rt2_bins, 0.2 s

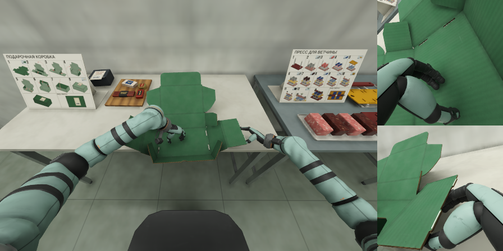R 477 -233 844, -5 88 -47, 100 6 0, 51, tips 13 9 105, 17 72 106, 4 74 105. L 478 63 819, -6 13 -99, -42 90 14, 45, tips 13 -11 105, 18 -69 105, 3 -68 105. Base. Head 0 43. Camera 145 -1 1347, 63 0 -78, 0 -100 0

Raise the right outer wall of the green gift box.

0 128 148 130 128 128 128 94 128 126 128 128 131 128 128 128 128 128 128 128 128 128 128 86 128 128 128 127 128 128 128 128 128 128 128 128 128 128
